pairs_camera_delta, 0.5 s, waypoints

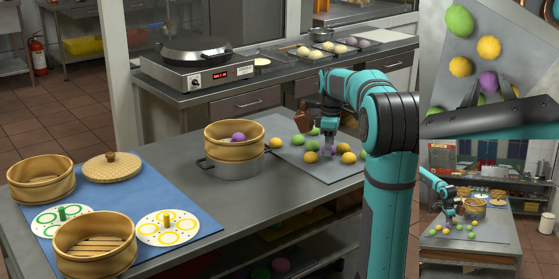R 375 32 1572, 4 91 42, -33 41 -85, 40. Base. Camera 736, -4 -91 -42

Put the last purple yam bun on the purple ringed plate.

position x=-98 y=-83 z=-40 rotation rx=+0.0 ry=-0.5 rz=-0.2 grip=-1
